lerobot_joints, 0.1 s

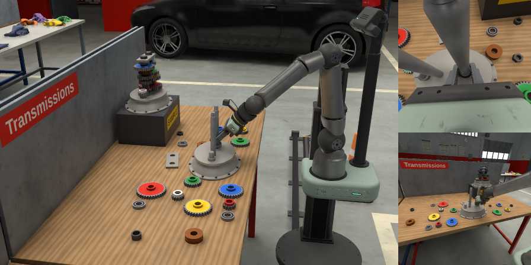R joints 70 3 8 122 -53 26 73, 209 -483 96, -2 -69 -72, -100 4 -1, 28. Torso joints 319. Camera 1920 -252 863, -91 -16 -39, -17 99 -2
{"j1.pos": 70.2, "j2.pos": 2.6, "j3.pos": 8.2, "j4.pos": 121.6, "j5.pos": -53.2, "j6.pos": 25.6, "j7.pos": 73.0, "grip.pos": 25, "t1.pos": 318.9}

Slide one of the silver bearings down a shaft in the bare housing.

{"j1.pos": 69.8, "j2.pos": 5.0, "j3.pos": 7.6, "j4.pos": 122.5, "j5.pos": -55.4, "j6.pos": 24.6, "j7.pos": 75.6, "grip.pos": 25, "t1.pos": 317.1}
